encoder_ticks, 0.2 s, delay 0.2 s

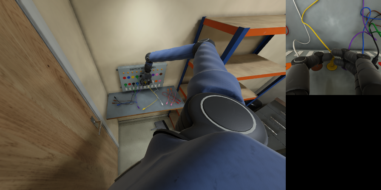R joints 88 71 -111 85 -59 -2 49, 729 -707 155, 14 -1 -99, 57 82 7, 0, tips 0 -14 160, 15 3 159, -15 11 161. Torso joints 916. Base. Head -44 46. Camera 113 -67 912, 49 -48 -73, -70 -72 0
3048,2858,786,3015,1375,2028,2608,0,0,-14,160,15,3,159,-15,11,161,916,0,0,2048,1545,2575

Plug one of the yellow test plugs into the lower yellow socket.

3047,2853,787,3003,1374,2034,2604,0,0,5,147,15,-8,151,-15,-7,152,916,0,0,2048,1545,2575
